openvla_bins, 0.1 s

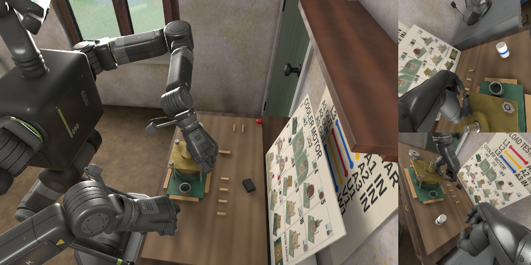R -93 221 606, 3 71 70, 89 -34 31, 9, tips 17 30 106, 18 65 108, 6 43 74, -10 40 66, -21 39 59. L 8 106 805, 13 65 74, -56 -57 60, 9, tips 18 -30 106, 18 -64 108, 6 -44 74, -10 -40 66, -22 -39 59. Base. Camera 744, -3 -71 -70

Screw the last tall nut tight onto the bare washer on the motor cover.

128 128 128 128 128 128 24 128 128 128 128 128 128 128 128 128 128 128 128 128 128 128 127 128 128 127 116 117 25 128 128 128 128 128 128 128 128 128 128 128 128 128 128 128 128 128 128
